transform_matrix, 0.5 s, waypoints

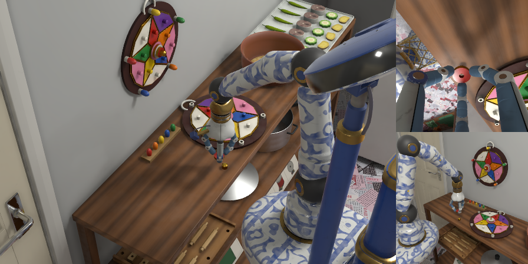R 396 -5 912, -1 1 -100, 64 -77 -1, 29, tips 0 -24 146, 20 12 145, -18 11 145. Base. Camera -393 997 2179, 48 -55 -68, -75 -66 0
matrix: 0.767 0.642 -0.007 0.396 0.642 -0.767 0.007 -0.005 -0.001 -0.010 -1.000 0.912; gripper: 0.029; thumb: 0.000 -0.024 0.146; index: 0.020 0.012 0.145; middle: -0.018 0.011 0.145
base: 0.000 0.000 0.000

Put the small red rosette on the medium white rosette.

matrix: 0.767 0.642 -0.007 0.491 0.642 -0.767 0.007 -0.138 -0.001 -0.010 -1.000 0.919; gripper: 0.013; thumb: 0.000 -0.019 0.145; index: 0.015 0.009 0.144; middle: -0.015 0.009 0.145
